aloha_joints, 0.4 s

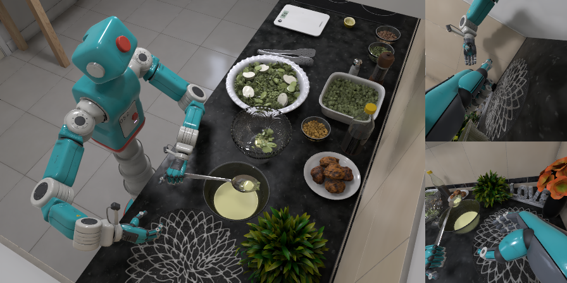R joints 65 73 -37 74 -61 74 -149, 385 -286 1100, 0 86 -50, 97 -13 -23, 41, tips 10 6 82, 14 56 82, 3 56 82, -8 56 81, -18 58 72. L joints 57 14 -63 97 69 -38 -22, 335 -137 979, 19 -51 -84, -8 84 -53, 0, tips 36 -66 51, 15 -31 37, 3 -30 35, -8 -28 32, -20 -28 31. Torso joints 382. Camera 719 -502 1936, -31 49 -82, 88 48 -4
[0.990, 0.248, -1.106, 1.690, 1.198, -0.666, -0.388, 0.00, 0.036, -0.066, 0.051, 0.015, -0.031, 0.037, 0.003, -0.030, 0.035, -0.008, -0.028, 0.032, -0.020, -0.028, 0.031, 1.136, 1.276, -0.643, 1.286, -1.073, 1.284, -2.601, 0.65, 0.010, 0.006, 0.082, 0.014, 0.056, 0.082, 0.003, 0.056, 0.082, -0.008, 0.056, 0.081, -0.018, 0.058, 0.072, 0.382]

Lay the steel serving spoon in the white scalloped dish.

[0.991, 0.248, -1.107, 1.692, 1.193, -0.667, -0.387, 0.00, 0.036, -0.066, 0.051, 0.015, -0.034, 0.036, 0.003, -0.033, 0.034, -0.009, -0.031, 0.030, -0.020, -0.029, 0.030, 1.136, 1.276, -0.643, 1.286, -1.073, 1.284, -2.601, 0.65, 0.010, 0.005, 0.082, 0.014, 0.055, 0.083, 0.003, 0.056, 0.082, -0.008, 0.056, 0.081, -0.018, 0.058, 0.072, 0.382]
